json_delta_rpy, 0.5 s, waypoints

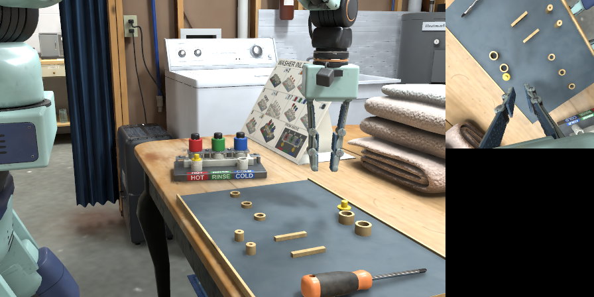R 593 -28 874, -1 0 -100, -94 35 1, 25. Camera 160 -765 1112, 28 93 -25, 96 -29 0

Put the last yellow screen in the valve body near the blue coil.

{"arm": {"position": {"x": 24.9, "y": -41.8, "z": -33.1}, "rotation": {"roll": -0.3, "pitch": -0.3, "yaw": -0.1}}}
